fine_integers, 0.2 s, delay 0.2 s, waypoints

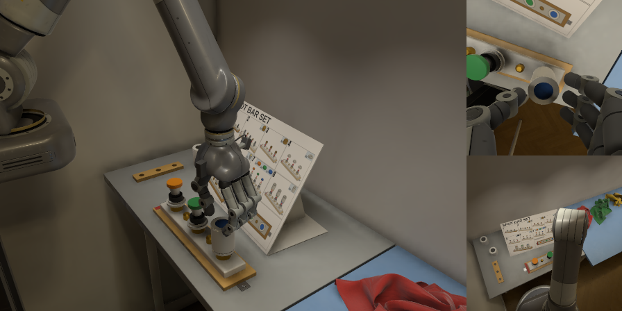R 414 -256 150, 0 0 -100, 35 -94 0, 56, tips 0 -41 176, 30 38 178, 0 39 178, -30 38 178. Camera 76 -922 664, 43 78 -45, 87 -49 -2
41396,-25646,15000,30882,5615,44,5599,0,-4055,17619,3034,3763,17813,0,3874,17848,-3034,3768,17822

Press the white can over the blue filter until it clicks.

41422,-25738,15452,30901,5620,24,3516,0,-2981,17571,3034,2805,17763,0,2828,17797,-3034,2759,17772
